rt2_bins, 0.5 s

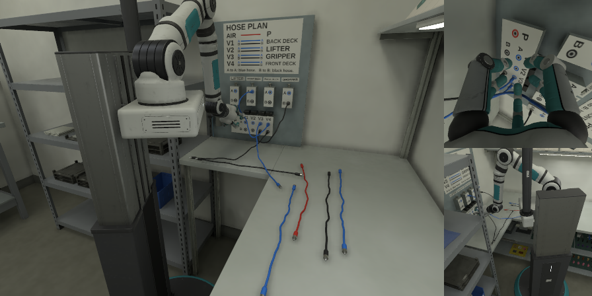R 310 583 183, 44 78 -44, 73 -3 68, 44, tips 0 -30 146, 29 -9 147, 18 24 147, -18 24 147, -29 -9 147. Base. Camera 224 -713 530, 1 93 -37, 100 -2 -2

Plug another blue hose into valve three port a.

0 90 102 156 74 122 178 182 128 128 128 128 128 128 128 128 128 128 129 128 128 128 128 128 128 128
